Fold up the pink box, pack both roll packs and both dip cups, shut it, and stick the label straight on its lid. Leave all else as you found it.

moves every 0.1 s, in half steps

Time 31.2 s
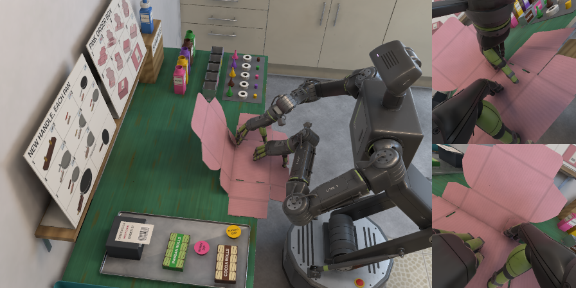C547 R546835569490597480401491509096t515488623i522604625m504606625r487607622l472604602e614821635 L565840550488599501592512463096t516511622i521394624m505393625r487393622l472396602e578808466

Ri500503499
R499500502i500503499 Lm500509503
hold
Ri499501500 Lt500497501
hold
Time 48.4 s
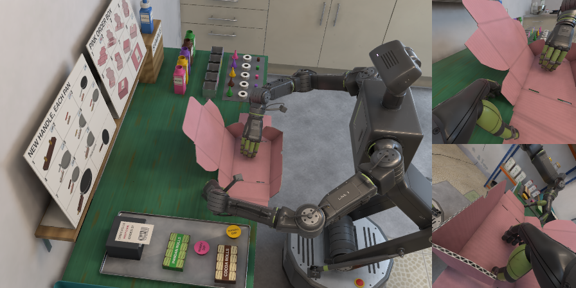C547 R546838564486599500487498401063t515507624i521585625m504586625r488587622l473589609e606808638 L517835504542585533561500421086t515503625i521402625m504402625r488402622l473405607e581792443

L529492495500496500500
Ri500505501 L556486491499490502500
Rt500500501i500505501 L567482496497480505500
L564482508496472507500
R503518502506500499500i500506500 L557482518495470504500i500501500
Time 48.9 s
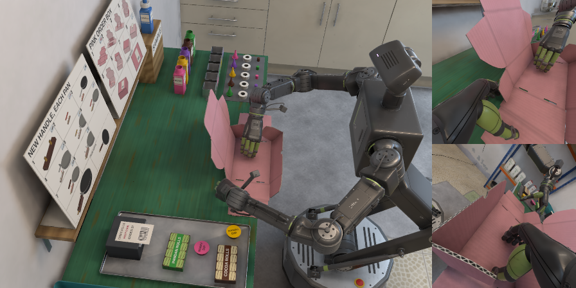C547 R546838564486599499488497401063t515507624i521584626m504586625r488587622l473589609e606808638 L529832503534587536572500431086t515503625i521402625m504402625r488402622l473405607e593791428

Ri500507500 L549482524495470504500
L541484532495468504500
Ri500507500 L538486537494468506500
Ri501508499 L536484544491472506500i502500500
L532486554487474506500e480486513
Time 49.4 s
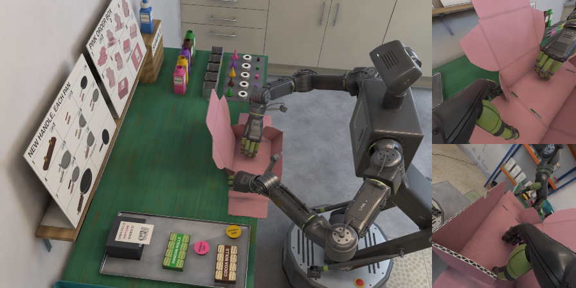C547 R546838564486599500488498401063t515508625i521585626m504586625r488587622l473589609e606808638 L540829511519591537589500455086t515503625i520403625m504403625r488402622l473405607e599786421

L525492564485476509500
Ri501508500 L518500569482480512500
L506512571485480512500
Rt501499500 L494520568490480512500
R502518501i501508500 L481528562490478512500
